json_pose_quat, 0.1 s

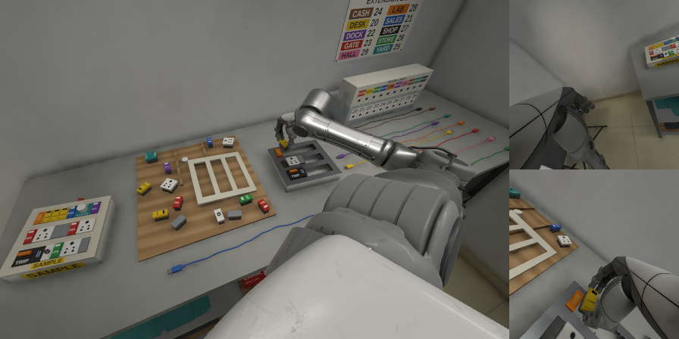R 416 -669 107, 0 0 -100, 90 -43 0, 41, tips 14 22 134, 26 79 135, 7 79 135, -12 47 60. L 406 561 310, 0 0 -100, -100 0 0, 104, tips 9 10 133, 25 -112 135, 6 -113 135, -11 -113 131. Base. Head -52 46. Camera 101 -65 643, 42 -55 -72, -79 -61 0
{"right": {"position": [0.416, -0.669, 0.107], "rotation": [0.003, -0.846, -0.533, 0.000], "gripper": 0.041, "thumb": [0.014, 0.022, 0.134], "index": [0.026, 0.079, 0.135], "middle": [0.007, 0.079, 0.135], "ring": [-0.012, 0.047, 0.060]}, "left": {"position": [0.406, 0.561, 0.310], "rotation": [0.001, 0.707, -0.707, -0.001], "gripper": 0.104, "thumb": [0.009, 0.010, 0.133], "index": [0.025, -0.112, 0.135], "middle": [0.006, -0.113, 0.135], "ring": [-0.011, -0.113, 0.131]}, "base": [0.000, 0.000, 0.000], "head": [-0.916, 0.801]}

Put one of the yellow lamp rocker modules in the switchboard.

{"right": {"position": [0.416, -0.675, 0.103], "rotation": [0.000, -0.879, -0.477, -0.001], "gripper": 0.026, "thumb": [0.014, 0.033, 0.132], "index": [0.025, 0.074, 0.135], "middle": [0.007, 0.075, 0.134]}, "head": [-0.914, 0.801]}
